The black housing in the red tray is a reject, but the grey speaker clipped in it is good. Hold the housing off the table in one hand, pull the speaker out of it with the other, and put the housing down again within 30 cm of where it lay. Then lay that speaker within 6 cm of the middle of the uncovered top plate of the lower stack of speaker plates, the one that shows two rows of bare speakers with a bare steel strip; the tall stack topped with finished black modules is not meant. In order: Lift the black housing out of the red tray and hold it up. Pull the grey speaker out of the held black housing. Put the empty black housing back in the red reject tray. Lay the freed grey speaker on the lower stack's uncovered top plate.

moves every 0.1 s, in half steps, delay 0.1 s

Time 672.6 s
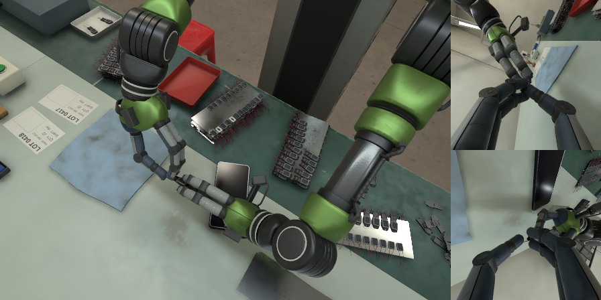C557 R484631322538569438586449496005t500488646i512510647m488511647e508565435 L494633315413500549515595528000t500506644i512495645m488500644e580563338

R503500501513512518500
R502500499509510514500m500490497
hold
Rt500506498m500489496
hold
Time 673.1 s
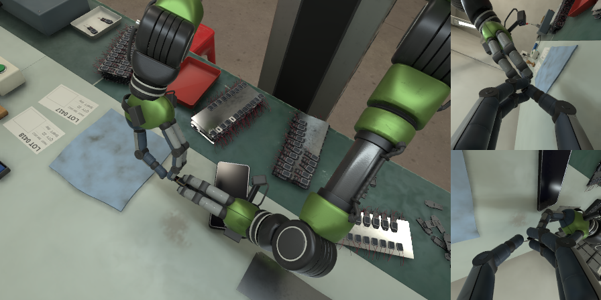C557 R484631322528575440589457488006t500488646i512510647m488512647e506565435 L494633315413500549515595528000t500507645i512496645m488501643e580563338

hold
R502502499504504505500m500490497
R504500498507506510500t500505498m500496499
R504500498508508512500t500504498m500501500
R504500498509510514500m500503501
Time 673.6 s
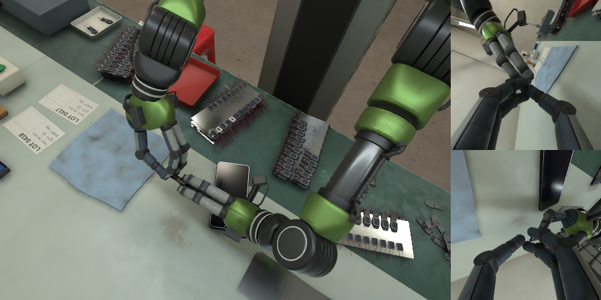C557 R484631322525577442590460485000t500490645i512511647m488501643e505565434 L494633315413500549515595527000t500507644i512496645m488500644e580563338

Ri500498499m500505502
Rt500503499m500506503
Rt500502499m500508503
Rm500509504
Ri500497499m500511504
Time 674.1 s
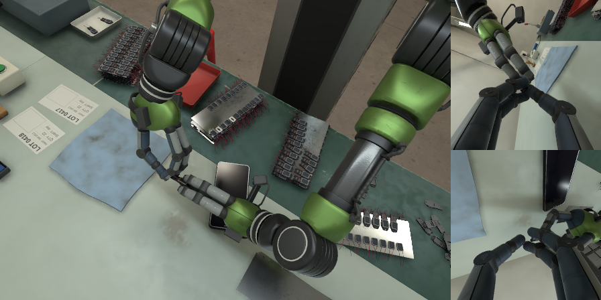C557 R484632322519580443592465480000t500490645i512511647m488502643e504565434 L494633315413500549515595527000t500507644i512496645m488500644e580563338

Rt500502499m500512504
Rm500513505
Rt500501499i500496499m500514505
Rt500496500i500500499m500520505
Rt500486500i500510499m500532504
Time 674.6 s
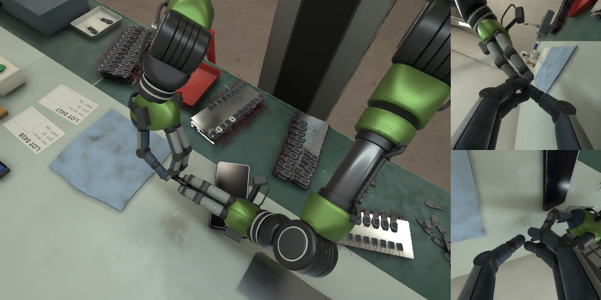C557 R484631322518580443592465480001t500490645i512512647m488504644e504565434 L494633315413500549515595527000t500507644i512496645m488500644e580564338

Rt500485500i500512499m500534504
Rt500488499i500513499m500526500
Rt500496500i500506500m500520500
Rt500500501i500501501m500518501
Rt500502501m500508501
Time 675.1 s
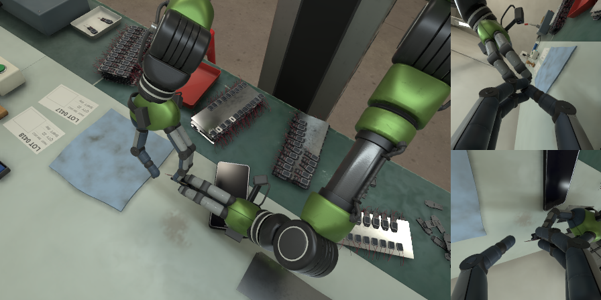C557 R484631322518580443591465480037t500474645i512524646m488532646e504565433 L494633315413500549515595527000t500507644i512496645m488500644e580564338

Rm500505501
Rm500503502
Rm500501502
Rm500499502
Rm500498501 Lt500489495i500511494
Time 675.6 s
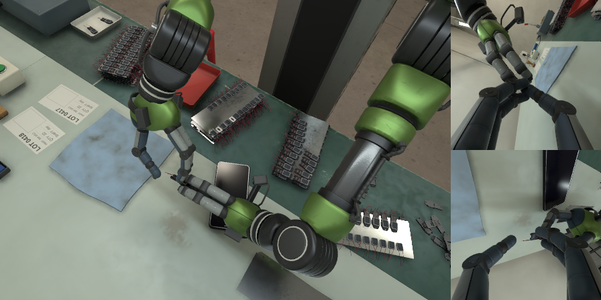C557 R484631322519580443591465480035t500476646i512523647m488531647e504565434 L494633315413500549515595527000t500507644i512496645m488500644e580563338

Rm500497501
Rm500496500
Rm500495500
Rm500494499
Rm500493499
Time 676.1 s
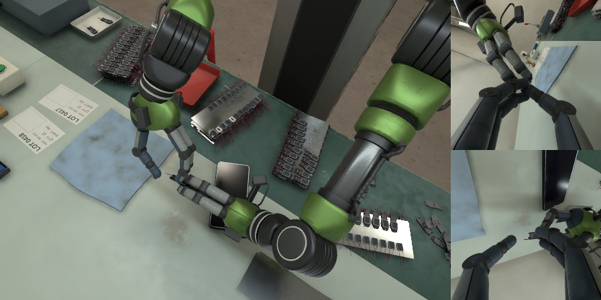C557 R484631322519580443591465480033t500476646i512523647m488529648e504565434 L494633315413500549515595527000t500507644i512496645m488500644e580563338

Rm500493499
Rm500492499
hold
Rm500493498
R499502503m500493498
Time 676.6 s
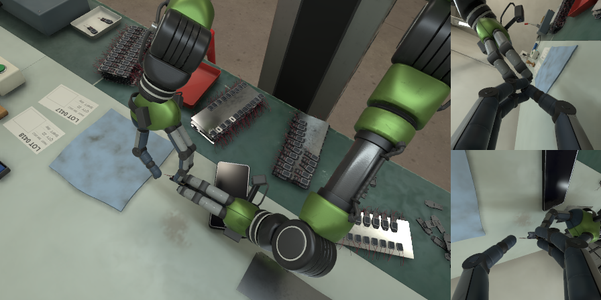C557 R484631322519580443591465481031t500476646i512523647m488524647e504565434 L493633315413500549515595527000t500507644i512495645m488500643e580563338

R493498508
R489496514500500500500
R487496515498498496500
R489496514497496493500m500499500
R493498512493494490500m500503501
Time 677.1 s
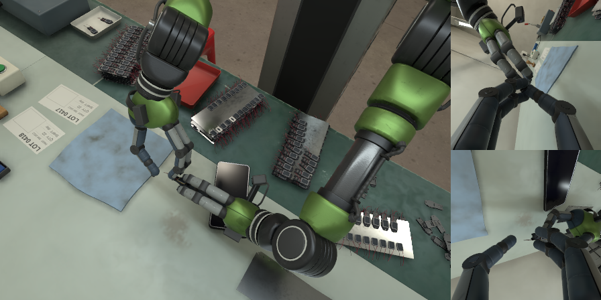C557 R483631323520580443591464481028t500476646i512523647m488519646e505565435 L494633315413500549515595527000t500506644i512495645m488500644e580563338

R495500509492494488500m500504501
R497500508491494486500m500504501
R497500508491492486500
R497500508492492488500
R496500506492492488500
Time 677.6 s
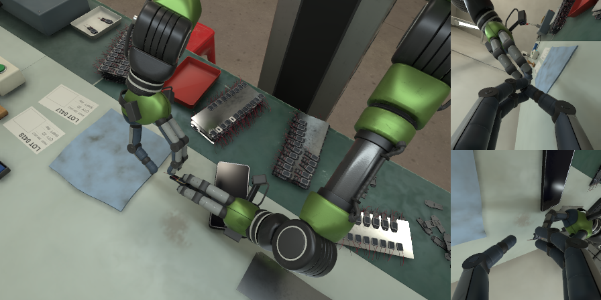C557 R482631325529575441589455487030t500476646i512523647m488523647e508564436 L494633315413500549515595527000t500506644i512495645m488500644e580563338

R496500506492494488500
R496500506492494488500
R497500508492494488500
R497500508492492488500
R496500506491492486500
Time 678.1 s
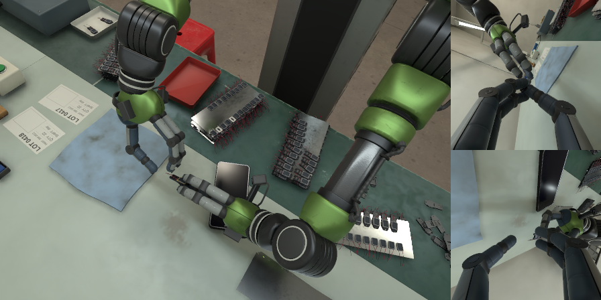C557 R481631326538569438585448494030t500476646i512523647m488523647e510564436 L494633315413500549515595527000t500506644i512495645m488500644e580563338

R496500506491492486500
R496502506491494486500
R496502506492494488500
R496500506492494488500
R498498505493494490500
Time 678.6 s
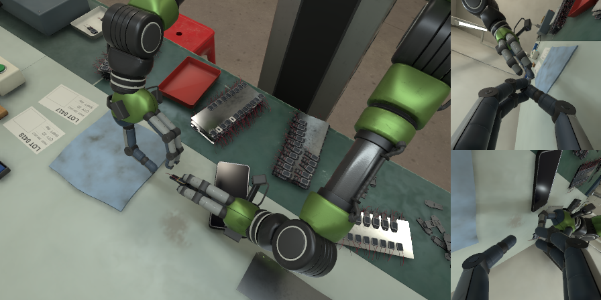C557 R480631327547562437580440501030t500476646i512523647m488523647e511564434 L494633315413500549515595527000t500506644i512495645m488500644e580563338

hold
hold
R501500502
hold
hold
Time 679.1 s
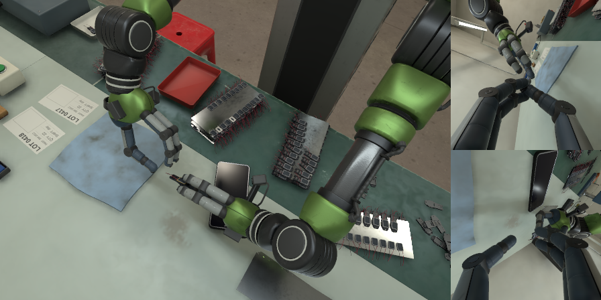C557 R480631327551558437578437504030t500476646i512523647m488523647e511565433 L494633315413500549515595527000t500506644i512495645m488500644e580563338

hold
R500500500499498498500t500505500i500495500m500495500
R497500499497496495500
R496502497497494493500t500505500i500495500m500495500
R496502495497492493500t500505500i500495500m500495500
R496502495497492493500t500505500i500495500m500495500
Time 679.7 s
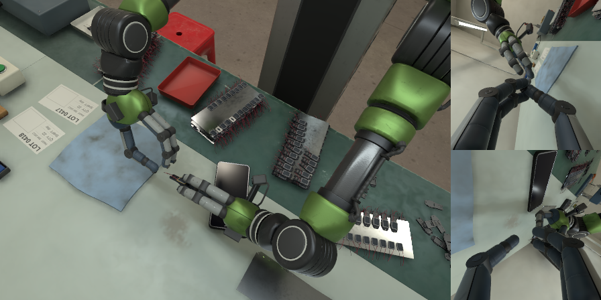C557 R480632327554556437576435507018t500482646i512518647m488517647e510565431 L494633315413500549515595527000t500506644i512495645m488500644e580563338

R495502494497490493500t500505500i500495500m500495500
R496504495498492492500t500505500i500495500m500495500
R496502495498492492500t500504499i500497499m500497499
R496502495498492492500t500512494i500490496m500490496
R496502495497492493500t500504499i500497499m500497499
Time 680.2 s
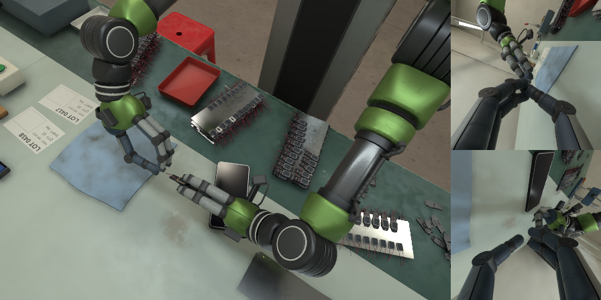C557 R479632325561552440571431512002t500491644i512510645m488509645e508566427 L494633315413500549515595527000t500506644i512495645m488500644e580563338

R496504495497492493500t500509496i500493497m500493497
R497502495497492493500t500512494i500490496m500490496
Rt500494503i500503502m500503502
Rm500505503
hold
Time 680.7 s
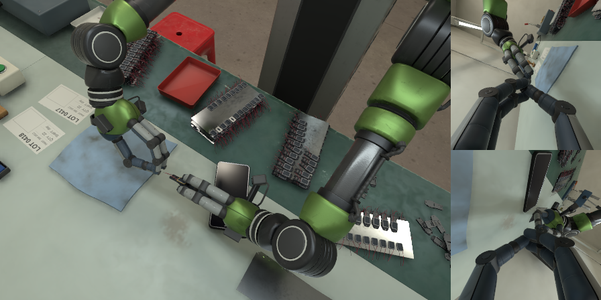C557 R478633324565548442568428517000t500492644i512508646m488507646e506566423 L494633315413500549515595527000t500506644i512495645m488500644e580564338

hold
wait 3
R505498497
R509498496
R514498493
R516498492
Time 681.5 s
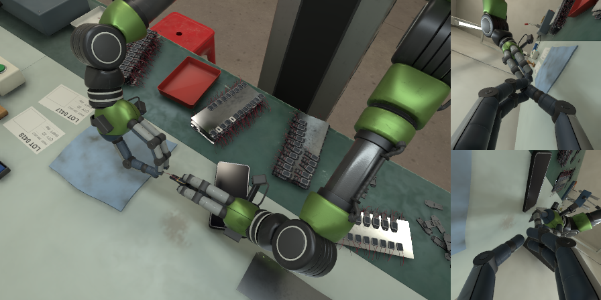C557 R479633324565548442568428517003t500489646i512509646m488509647e506566423 L494633315413500549515595527000t500506644i512495645m488500644e580564338

R518498491
R520496491
R518496491
R516496492
R513498494
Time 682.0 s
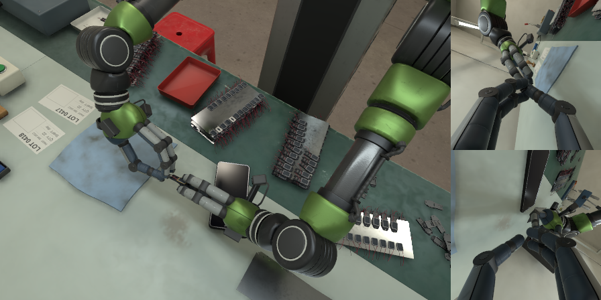C557 R482632322565548442568428517003t500489646i512509646m488508646e506566424 L494633315413500549515595527000t500506644i512495645m488500644e580564338

Rm500504501
Rm500506502
Rm500507503
Rm500508503
Rm500509504
Rm500510504
